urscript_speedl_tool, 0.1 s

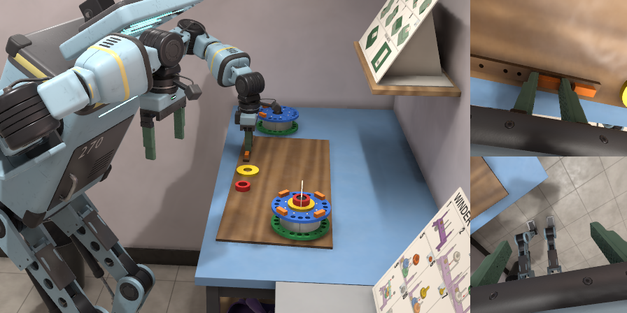R -147 527 1210, 0 100 0, -42 0 -91, 110. L 47 807 1837, -1 100 1, -12 1 -99, 29. Base. Camera 841, 0 42 91, 100 0 0

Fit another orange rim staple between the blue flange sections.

speedl(in_tool([0.000, 0.000, 0.000, 0.00, 0.00, 0.00]), a=5) # right
rq_move(0) # right
speedl(in_tool([-0.001, 0.000, -0.052, 0.00, 0.00, 0.00]), a=5) # left
rq_move(207) # left
set_base([0.000, 0.000, 0.00])
